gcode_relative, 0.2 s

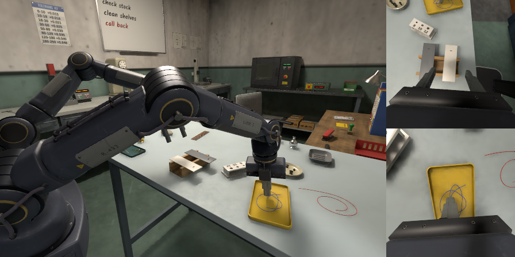R 640 -417 31, 18 -7 -98, 42 -90 14, 0. L 544 -56 147, 3 -50 -87, -100 -7 1, 74. Base. Camera 119 -660 425, 62 72 -31, 76 -65 -2

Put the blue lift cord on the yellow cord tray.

T1 G91 G1 X-3.8 Y-2.8 Z-5.6 A0.2 B0.4 C0.0 S0.0
T2 G91 G1 X-0.1 Y-0.4 Z0.0
